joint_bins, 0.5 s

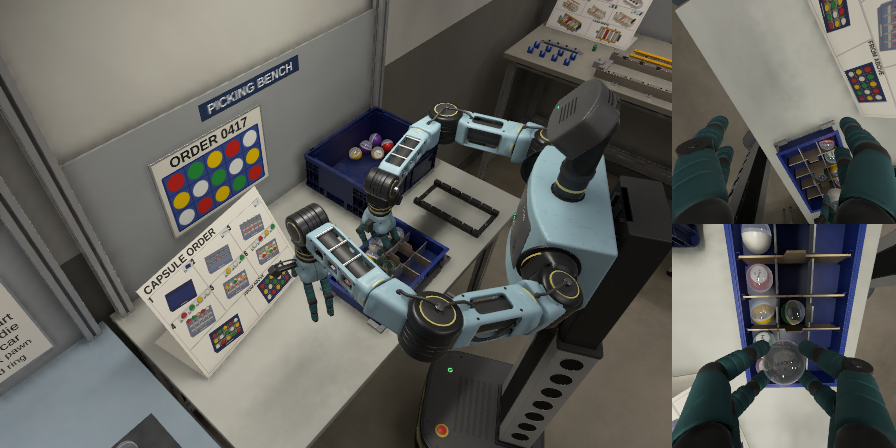R joints 90 18 -91 92 -90 89 100, 452 -8 156, -1 -1 -100, -90 43 1, 29, tips 19 -22 131, 19 23 131, -19 23 131, -19 -23 131. L joints 107 43 -101 78 -78 93 -16, 550 256 249, 0 0 -100, 64 -77 0, 112, tips 18 66 131, 19 -66 131, -19 -66 131, -19 66 131. Torso joints 760. Base. Camera 311 874 1160, 19 -66 -72, -96 -28 0

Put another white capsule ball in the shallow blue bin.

113 112 117 113 114 113 131 32 128 128 128 128 128 128 128 128 128 128 128 128 128 128 128 129 128 128 128 255 128 128 128 128 128 128 128 128 128 128 128 128 128 128 128 128
